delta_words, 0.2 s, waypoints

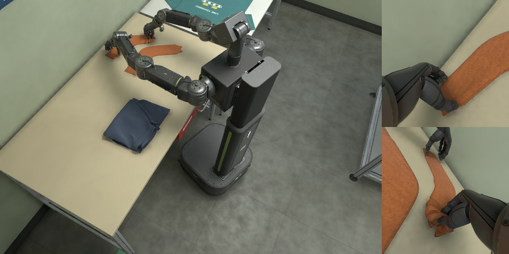R -206 1324 1466, -2 100 0, -100 -2 5, 0, tips 13 29 105, 18 41 105, 2 41 106, -10 39 103, -23 40 92. L -405 1311 1329, -2 100 2, 76 3 -65, 56, tips 12 -5 105, 18 -74 106, 3 -74 105, -11 -74 102, -23 -75 92. Base. Camera 2158, 4 86 52, 100 -5 0

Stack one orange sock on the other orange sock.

R down 4 tipaway 0t505536481i497481490m503489495r500500500l500500500 L down 8 away 2 tipaway 0 open 1t500500500i500500500m500500500l500500500 B500500500
